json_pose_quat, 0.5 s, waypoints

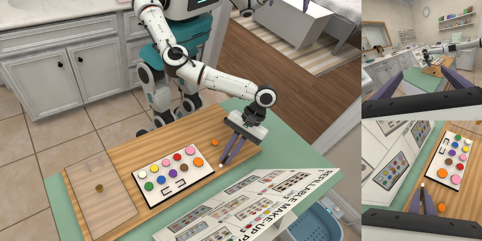R 629 -336 30, 5 -43 -90, -99 -11 0, 11. L 393 249 338, 49 -85 -19, -87 -49 -2, 128. Base. Camera 765 -779 706, -41 50 -76, 68 72 10
{"right": {"position": [0.629, -0.336, 0.030], "rotation": [0.149, 0.725, -0.651, 0.168], "gripper": 0.011}, "left": {"position": [0.393, 0.249, 0.338], "rotation": [0.314, 0.663, -0.393, 0.555], "gripper": 0.128}, "base": [0.000, 0.000, 0.000]}

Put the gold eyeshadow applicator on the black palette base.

{"right": {"position": [0.627, -0.349, 0.060], "rotation": [0.148, 0.728, -0.648, 0.168], "gripper": 0.000}}
